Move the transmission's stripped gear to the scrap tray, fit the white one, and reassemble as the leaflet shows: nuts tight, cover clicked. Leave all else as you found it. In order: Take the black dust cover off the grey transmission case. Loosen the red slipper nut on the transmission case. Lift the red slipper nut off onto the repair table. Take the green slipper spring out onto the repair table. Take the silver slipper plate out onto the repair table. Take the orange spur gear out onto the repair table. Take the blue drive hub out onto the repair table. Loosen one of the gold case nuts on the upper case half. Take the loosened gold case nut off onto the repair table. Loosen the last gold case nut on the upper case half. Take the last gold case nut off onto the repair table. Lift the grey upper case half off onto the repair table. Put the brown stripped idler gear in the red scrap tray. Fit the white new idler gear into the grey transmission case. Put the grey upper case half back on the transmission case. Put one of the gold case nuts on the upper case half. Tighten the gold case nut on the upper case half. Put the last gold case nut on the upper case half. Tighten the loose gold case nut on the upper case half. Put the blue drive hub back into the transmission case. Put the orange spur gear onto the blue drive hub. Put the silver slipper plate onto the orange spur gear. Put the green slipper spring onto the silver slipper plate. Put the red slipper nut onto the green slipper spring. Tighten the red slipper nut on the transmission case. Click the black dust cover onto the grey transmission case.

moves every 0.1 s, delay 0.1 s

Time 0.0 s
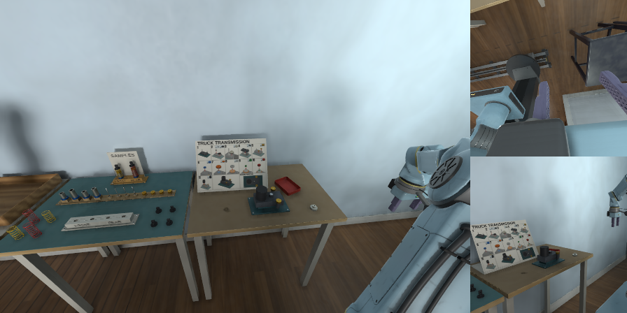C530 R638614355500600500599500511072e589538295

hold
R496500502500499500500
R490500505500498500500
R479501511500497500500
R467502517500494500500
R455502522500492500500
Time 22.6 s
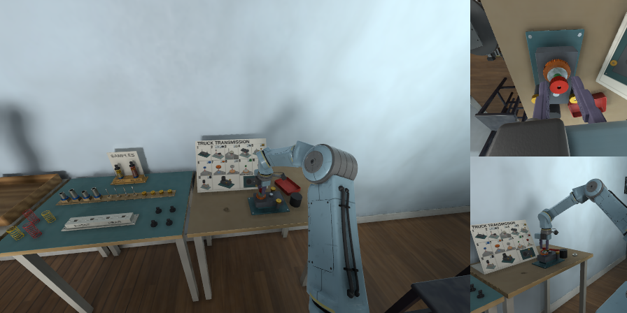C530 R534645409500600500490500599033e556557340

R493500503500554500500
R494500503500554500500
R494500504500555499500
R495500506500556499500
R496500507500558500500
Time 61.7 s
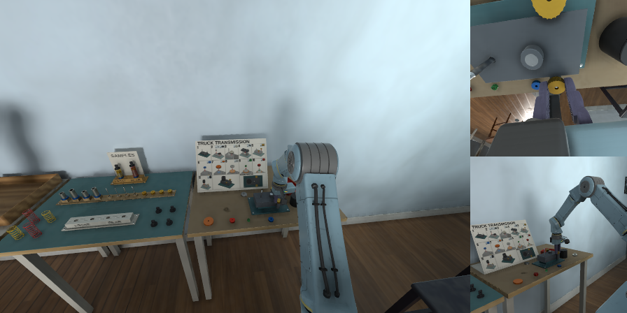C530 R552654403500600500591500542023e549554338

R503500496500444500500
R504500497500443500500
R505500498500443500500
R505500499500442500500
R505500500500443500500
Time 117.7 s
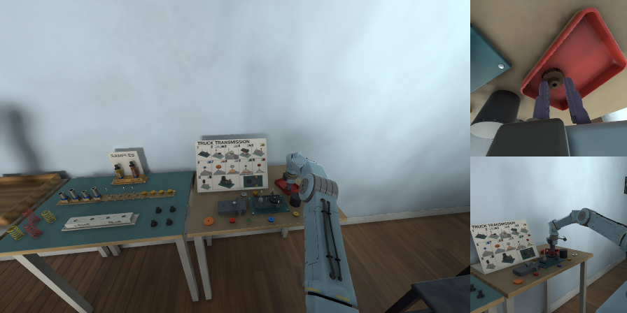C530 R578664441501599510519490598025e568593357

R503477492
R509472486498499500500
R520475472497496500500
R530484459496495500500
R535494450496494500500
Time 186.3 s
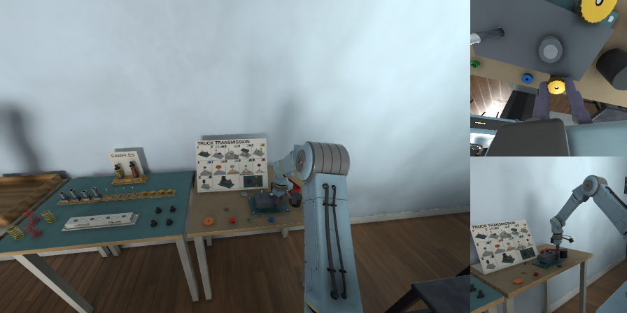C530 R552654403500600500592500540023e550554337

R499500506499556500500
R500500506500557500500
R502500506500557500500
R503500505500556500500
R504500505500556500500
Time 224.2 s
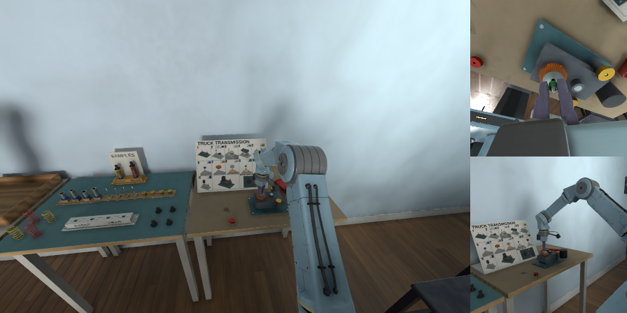C530 R532647412501600500568500573013e542557341

R500504500
R500503500
hold
hold
hold
R500500500500500500510
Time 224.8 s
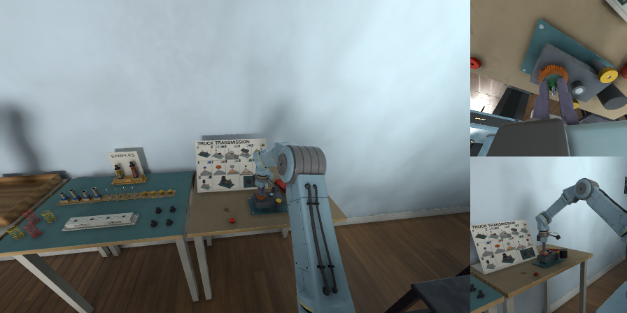C530 R532649412501600500568500573013e542558341

R500499500500500500507
hold
hold
R500497499500500500504
R498492498
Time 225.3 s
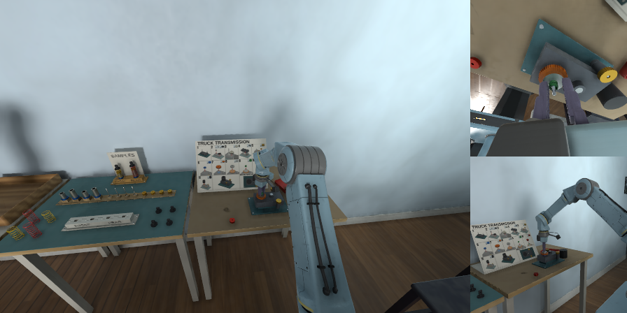C530 R532648412501600500568500573020e542558341

R498483498
R498475498
R495474496500496500500
R489481491500489500500
R480494484500480500513
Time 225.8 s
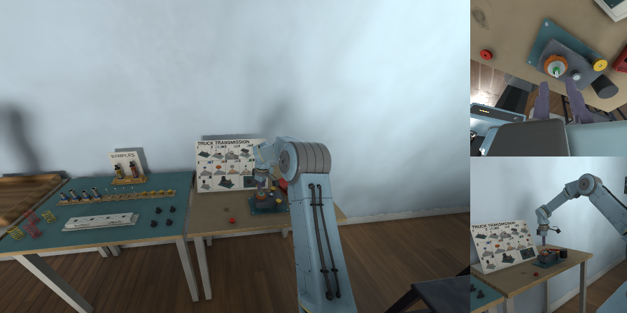C530 R529637409501600500563500578024e541552336

R473506476500472500500
R466516470500466501500
R464524468500463501500
R464529469500462500500
R464531470500462500500
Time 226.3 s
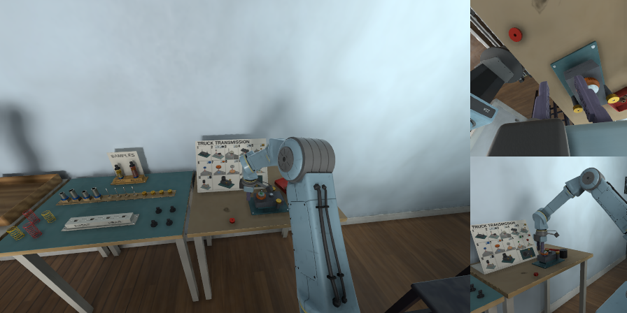C530 R512647394500600500504500600037e538549332

R469531473500467500500
R475529478500472500500
R480525484500479500500
R487518490500487500500
R494512494500493501500
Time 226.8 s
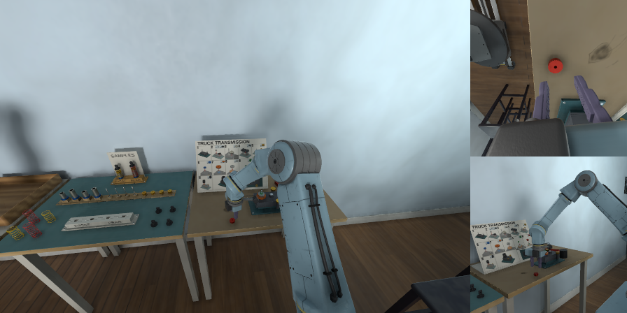C530 R500661383500600500459500591037e534553336

R498507498
R500503500
R500501500
hold
hold
R501503500
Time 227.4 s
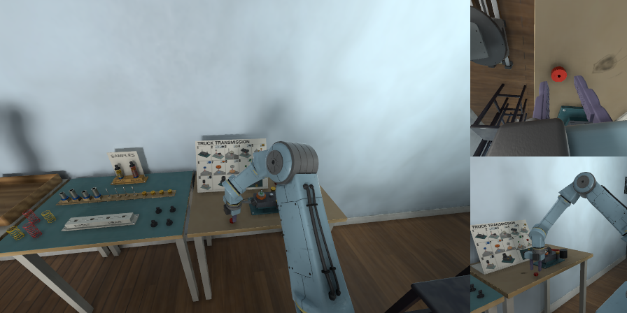C530 R499663383499600500457499590037e534553337

R501507501
R501512501
R500514500
R499512501
R498508502500500500463
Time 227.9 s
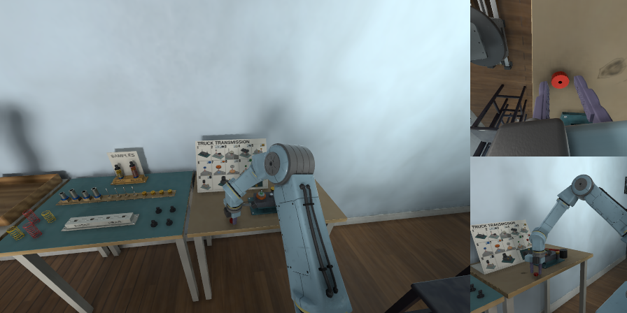C530 R499668383499600500457499590037e533557339

R499505503
R499502503
hold
hold
hold
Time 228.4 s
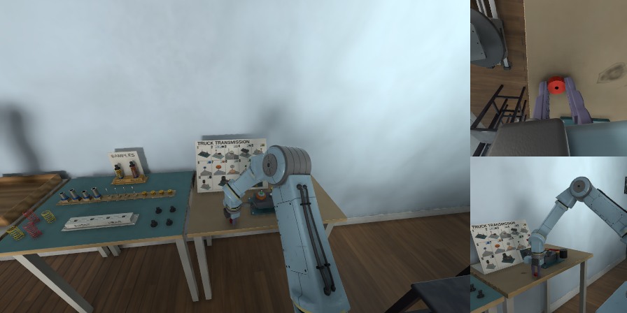C530 R499669384499600500457500590023e532558341

hold
hold
R502495501500499500500
R504489503500497500500
R510481507500492500500
R517475512500486500500
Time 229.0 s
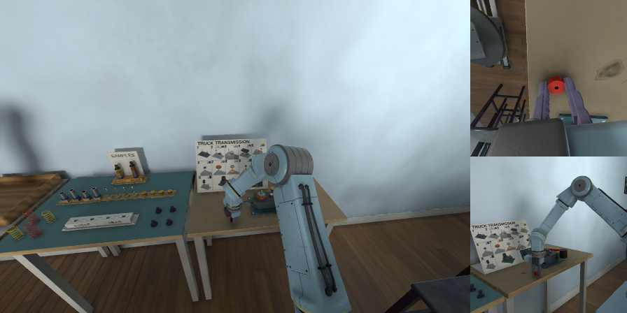C530 R500666385499600500454500589023e535556339

R526470518500480500500
R532467523500475500500
R537467527500471500500
R539468529499469500500
R540471530499467499500
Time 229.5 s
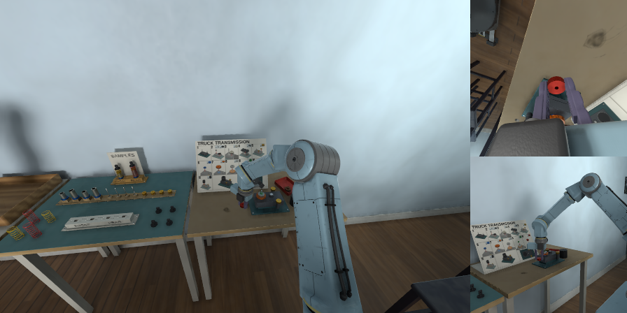C530 R516649397499600500420499560023e551554337

R539474529500467499500
R535479527500470500500
R529487523500476500500
R520498517500482500500e518515508
R513504510500489500500e525520509
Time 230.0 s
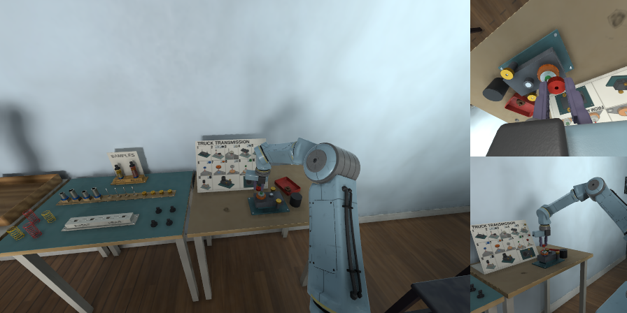C530 R534638411500600500401500511023e562559340

R507507505500495500500e520516506
R502506502e508507503
R499504500
R500503500
hold
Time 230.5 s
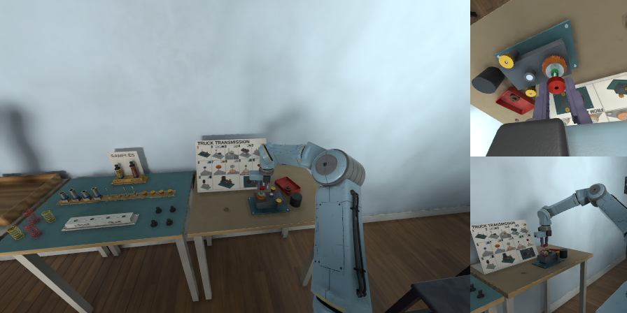C530 R537641413500600500400500504023e567564342

R500501500
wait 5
R499500500
R499501500
R500503500
R500504500
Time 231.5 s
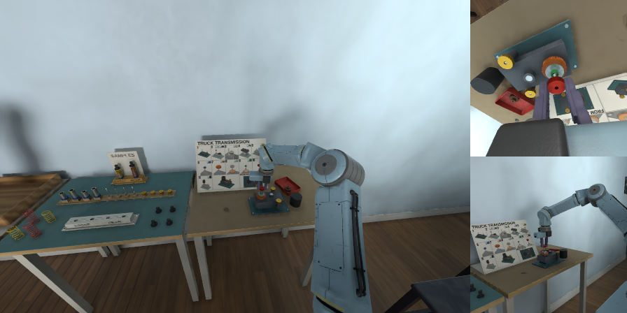C530 R536642413500600500400500504023e567564343

R500504500
R500504500
hold
hold
hold
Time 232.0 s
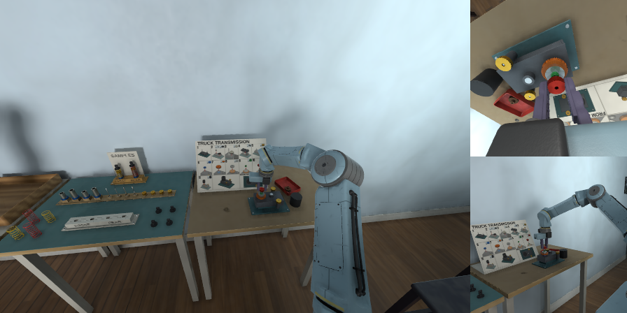C530 R536643413500600500400500504023e567565343

R500502500
R500504500
R500504499
R500502499500501500500
R500501498500511500500
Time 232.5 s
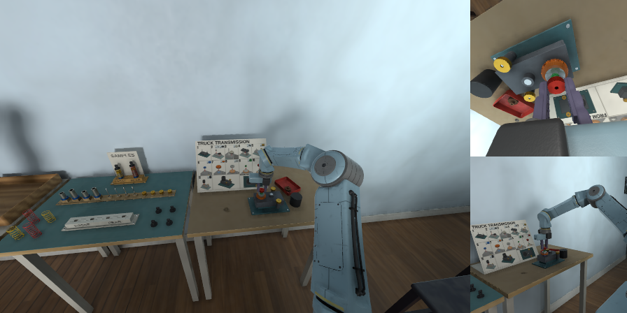C530 R537645413500600500400500507023e568565343

R499500497500524500500
R498500495500537500500
R497500495500546500500
R496500495500551500500
R496500495500552500500
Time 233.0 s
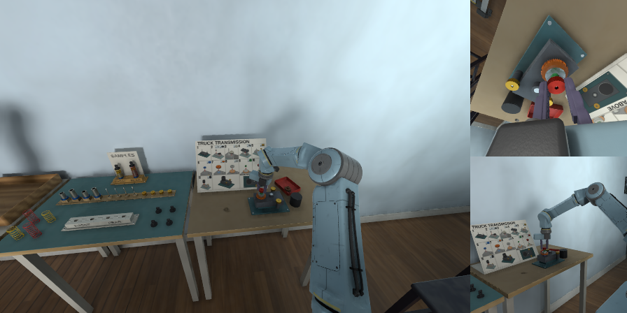C530 R536645411500600500427500568023e563561342

R495500496500552500500e489493497
R494500497500551500500
R494500498500552500500
R494500499500553500500
R494500501500554500500
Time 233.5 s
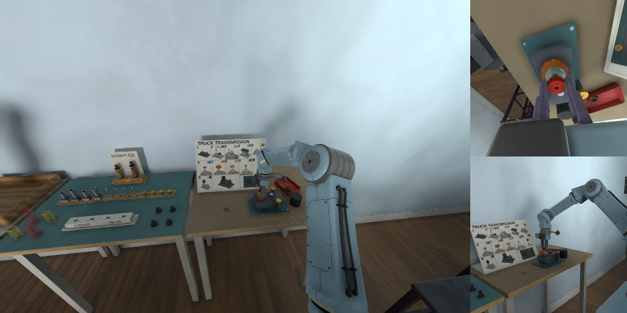C530 R533645410500600500514500599023e556558340

R494500502500555500500
R494501503500555500500
R495501504500555500500
R496501505500556500500
R497501505500556500500
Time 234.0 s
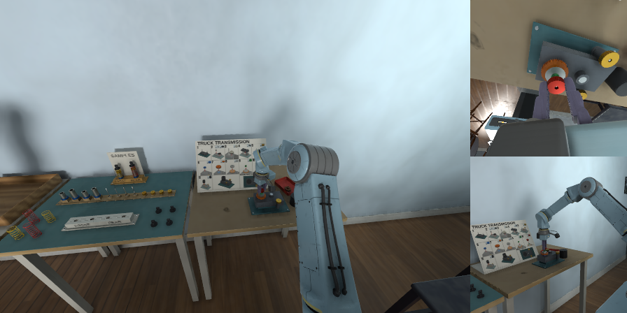C530 R531645412500600500592500538023e546557340

R499501506500557500500
R500501506500556501500
R501501506500556500500e488503502
R502501505500556500500
R503501504500557500500
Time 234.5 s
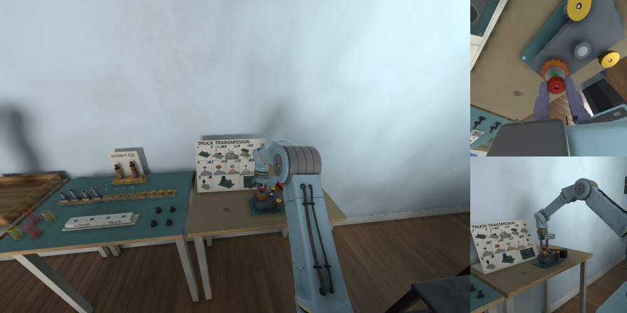C530 R531645415500600500578500438023e538558341

R504501503500556500500
R505501502500556500500
R506501501500557500500
R506501500500557500500
R506501498500557500500
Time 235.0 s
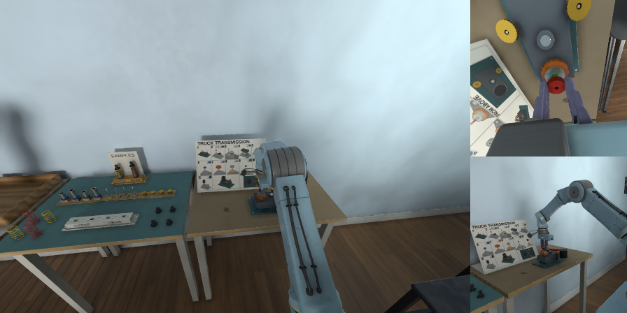C530 R534645416500600500474500404023e529560342

R505501497500557500500
R505501496500556500500
R504501495500557500500
R503501494500557500500
R502501494500553500500
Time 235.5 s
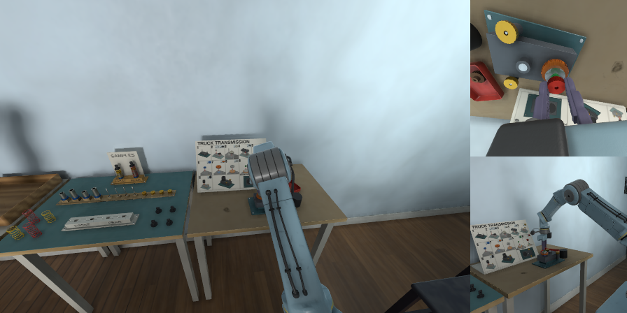C530 R536645414500600500406500466023e520562341

R501501495500544500500
R500501496500533500500
R500501497500522500500e494501498
R500501497500513500500
R500501498500506500500
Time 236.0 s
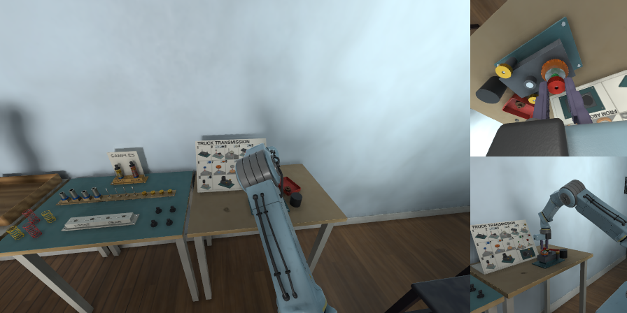C530 R536645412500600500402500522023e515563340

hold
hold
R502500500500486500510
R504499502500470500500
R504499505500455500500
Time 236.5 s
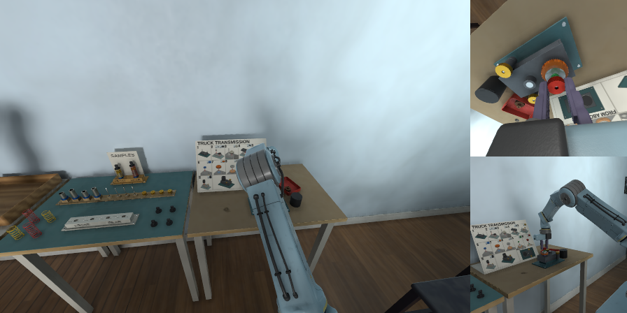C530 R537645413500600500400500504023e517562340

R502499506500445500500
R500499507500440500500
R499499507500439500500
R495500506500440500500
R493500505500440500500
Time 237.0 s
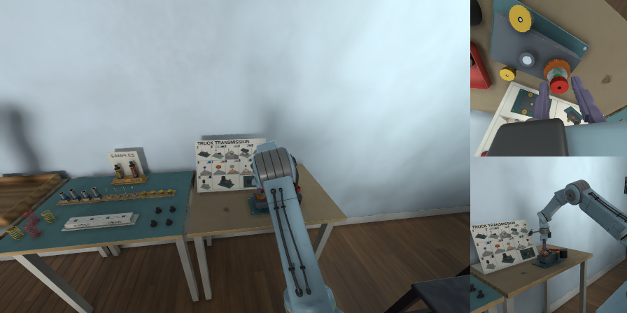C530 R536645416500600500449500414033e527561342

R492500502500440500500
R492500500500440500500
R492500498500441500500
R493500497500441500500
R494500496500441500500
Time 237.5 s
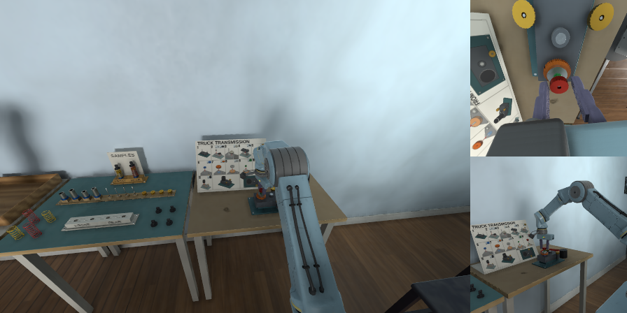C530 R532645416500600500555500417033e534559342

R494500494500441500500e518496498
R496500493500441500500
R498499492500440500500
R499500492500442500500
R501500493500443500500
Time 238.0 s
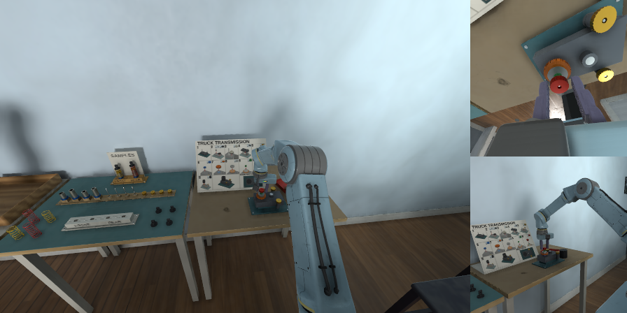C530 R530645412500600500599500512033e544557341

R503501493500443500500
R504500493500443500500
R505500494500445500500
R506500496500446500500
R507501498500447500500
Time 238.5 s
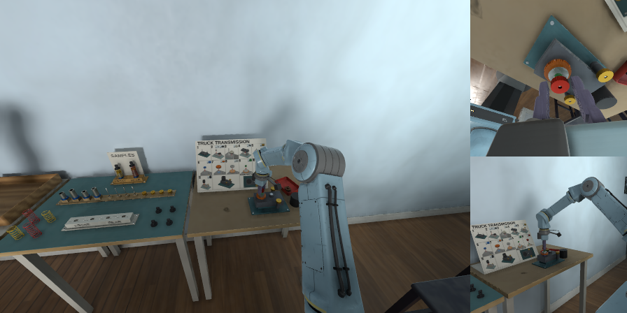C530 R532645409500600500539500592033e553557340

R507500499500446500500
R507500500500446500500e521506501
R507500501500447501500
R507500503500448501500
R506500504500449500500
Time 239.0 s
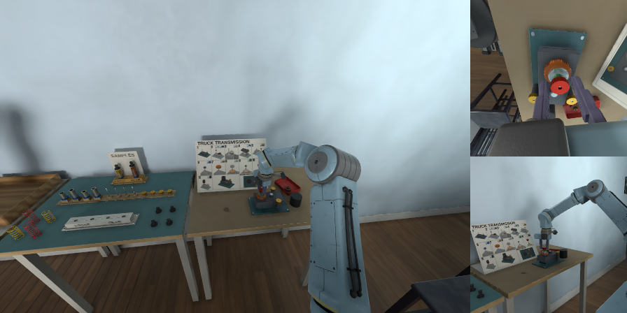C530 R536645410500600500444500583033e563560341

R505501505500449500500e522516506
R503501505500455500500e526520507
R502500505500463500467e517515505
R498499503500478500500
R497500502
